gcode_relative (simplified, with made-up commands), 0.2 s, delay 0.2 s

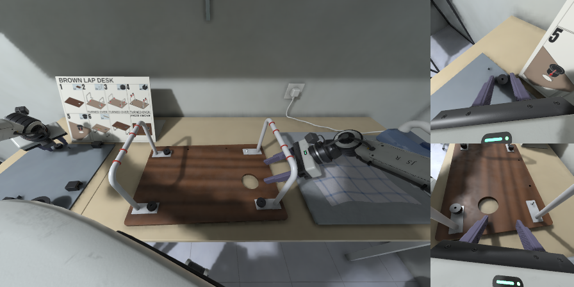R 527 -39 29, -10 67 -74, 99 15 0, 80. L 304 890 27, 19 61 -77, 95 -30 0, 45. Base. Head 22 45. Camera 145 31 501, 66 27 -70, 38 -93 0

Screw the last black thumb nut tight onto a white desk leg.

T2 G91 G1 X0.4 Y0.4 Z0.3 A0.0 B-0.1 C-0.5 S33.4
